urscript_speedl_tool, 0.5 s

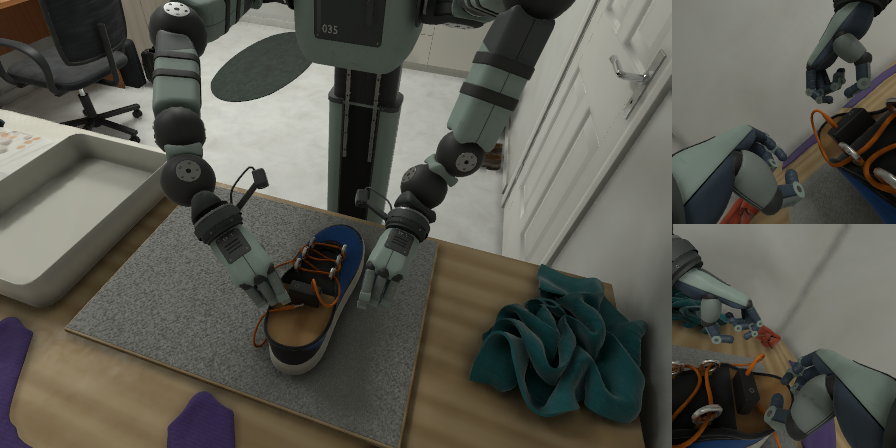R -61 457 313, 43 89 -11, 42 -31 -85, 7, tips 14 25 90, 15 53 91, 6 36 62, -8 34 55. L 53 466 306, -33 83 -46, 25 54 80, 7, tips 15 -25 91, 15 -54 92, 5 -36 62, -8 -34 55. Base. Camera 582, 2 71 71, 100 -3 0

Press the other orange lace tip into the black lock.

speedl(in_tool([-0.031, -0.013, 0.049, 0.14, 0.24, 0.37]), a=5) # right
rq_move(232) # right
set_thumb([0.000, 0.000, 0.000]) # right
set_index([0.000, 0.000, 0.000]) # right
set_middle([0.000, 0.000, 0.000]) # right
set_ring([0.000, 0.000, 0.000]) # right
speedl(in_tool([-0.001, 0.000, 0.000, 0.00, 0.00, 0.00]), a=5) # left
rq_move(233) # left
set_thumb([0.000, 0.000, 0.000]) # left
set_index([0.000, 0.000, 0.000]) # left
set_middle([0.000, 0.000, 0.000]) # left
set_ring([0.000, 0.000, 0.000]) # left
set_base([0.000, 0.000, 0.000])
